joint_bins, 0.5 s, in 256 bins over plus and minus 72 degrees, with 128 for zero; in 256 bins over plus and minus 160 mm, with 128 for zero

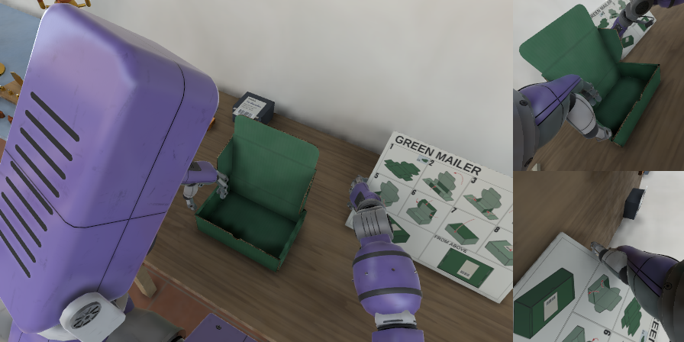R joints 80 53 -50 91 34 -39 -48, 696 -322 102, 74 -52 -43, 47 86 -23, 0, tips 64 96 80, 23 81 105, 4 84 112, -13 78 106. L joints 82 45 -49 139 50 -86 47, 431 62 143, 3 -10 -99, -87 49 -7, 60, tips 15 -9 124, 23 -85 125, 6 -84 125, -10 -40 66. Torso joints 355. Base. Camera 88 -220 788, 58 26 -77, 48 -88 6

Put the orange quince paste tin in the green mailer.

124 135 128 137 131 131 127 0 128 128 128 128 128 128 128 128 128 128 128 128 128 128 128 128 128 128 128 160 128 128 128 128 128 128 128 128 128 128 128 128 128 128 128 128
